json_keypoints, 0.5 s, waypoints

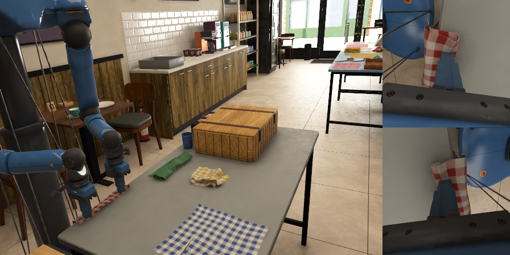R 316 -94 813, 1 0 -100, -100 0 -1, 0. L 317 87 814, 1 0 -100, 100 0 1, 0. Base. Camera 1139 -663 1451, -49 80 -34, 87 49 -7
{"right": {"points": [315.4, -93.8, 933.5, 326.4, -94.0, 813.6, 306.4, -93.9, 813.4]}, "left": {"points": [315.9, 87.5, 933.5, 327.3, 87.2, 813.6, 307.3, 87.2, 813.4]}, "base": [0.0, 0.0, 0.000]}

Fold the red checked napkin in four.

{"right": {"points": [355.2, -92.4, 931.3, 365.3, -92.8, 811.3, 345.3, -92.9, 811.3]}, "left": {"points": [348.4, 89.3, 931.3, 359.9, 88.4, 811.4, 339.9, 88.3, 811.2]}, "base": [0.0, -0.1, 0.000]}
